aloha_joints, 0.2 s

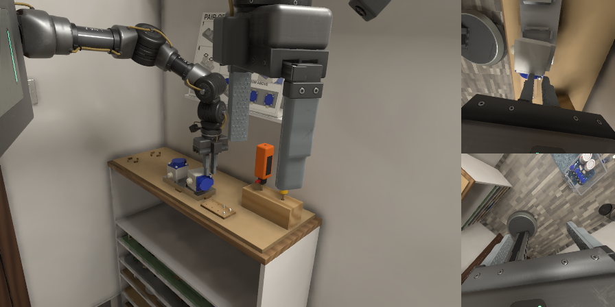R joints -27 136 36 114 -71 36 145, 440 -396 467, 0 0 -100, 0 -100 0, 110. L joints 89 29 -121 71 -59 10 -119, 595 318 119, -1 -2 -100, 96 28 -2, 17. Torso joints 915. Base. Camera 316 -661 570, 32 88 -35, 95 -32 5
[1.546, 0.505, -2.112, 1.234, -1.032, 0.178, -2.079, 0.15, -0.477, 2.369, 0.634, 1.988, -1.246, 0.620, 2.532, 1.00, 0.915, 0.000, 0.000, 0.000]

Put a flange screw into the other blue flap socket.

[1.458, 0.349, -2.088, 1.068, -1.038, 0.176, -1.948, 0.15, -0.476, 2.373, 0.638, 1.991, -1.246, 0.623, 2.538, 1.00, 0.914, 0.000, 0.000, 0.000]
